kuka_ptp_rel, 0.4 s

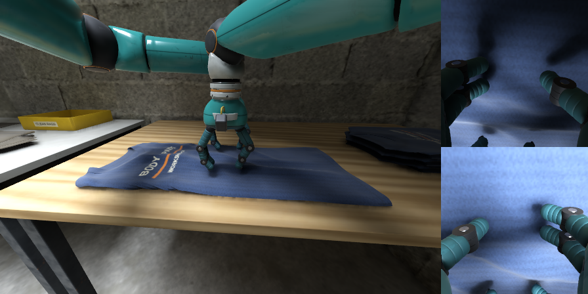R joints 108 -11 -72 46 79 -85 -48, 420 252 43, 4 3 -100, -59 81 1, 50, tips 0 -34 146, 12 33 147, -12 33 146. L joints 73 68 -52 89 -95 90 -19, 524 318 42, -5 -3 -100, 58 -81 0, 49, tips 0 34 146, 12 -33 147, -12 -33 146. Torso joints 435. Base. Head 40 22. Camera 175 59 209, 71 59 -38, 64 -77 0

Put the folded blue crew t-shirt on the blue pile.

R: PTP_REL {A1 -1.96, A2 -1.48, A3 -1.04, A4 -2.40, A5 -1.24, A6 1.84, A7 -1.17}
L: PTP_REL {A1 -1.45, A2 -1.33, A3 -1.05, A4 -1.04, A5 -1.83, A6 -2.12, A7 -0.27}
